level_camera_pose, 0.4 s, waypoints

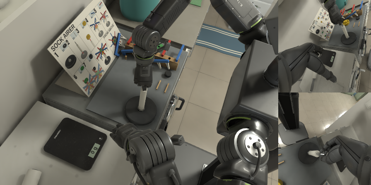R 69 693 505, -2 94 35, 7 35 -93, 6, tips 11 27 104, 20 46 105, 5 46 105, -8 34 50, -18 33 45. L 20 596 218, 4 100 -7, 50 -8 -86, 81, tips 13 10 103, 18 -89 104, 3 -90 105, -11 -90 102, -24 -88 86. Base. Camera 939, 6 83 55, 100 -7 0
R517673376498594535507535407006t500500500i500500500m500500500r500500500l500500500 L505649304504600493550492414081t500500500i500500500m500500500r500500500l500500500 B500500500

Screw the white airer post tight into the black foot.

R517673377530594518419535452000t505511497i498493497m500495498r500501499l500501498 L505649304504600492550492414081
